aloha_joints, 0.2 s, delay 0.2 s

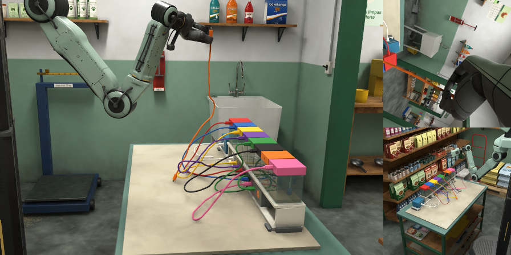R joints 28 32 127 59 -94 -97, 658 -88 566, 95 -8 -31, 9 100 0, 0, tips 24 46 130, 25 63 132, 8 54 76, -13 52 67. Torso joints 821. Base. Camera 31 -1440 595, 37 90 -24, 93 -37 2
[0.494, 0.555, 2.224, 1.025, -1.637, -1.695, 0.00, 0.024, 0.046, 0.130, 0.025, 0.063, 0.132, 0.008, 0.054, 0.076, -0.013, 0.052, 0.067, 0.821, 0.000, 0.000, 0.000]

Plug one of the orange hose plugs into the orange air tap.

[0.514, 0.551, 2.238, 1.092, -1.666, -1.706, 0.00, 0.024, 0.061, 0.120, 0.028, 0.048, 0.122, 0.008, 0.054, 0.075, -0.013, 0.051, 0.067, 0.821, 0.000, 0.000, 0.000]
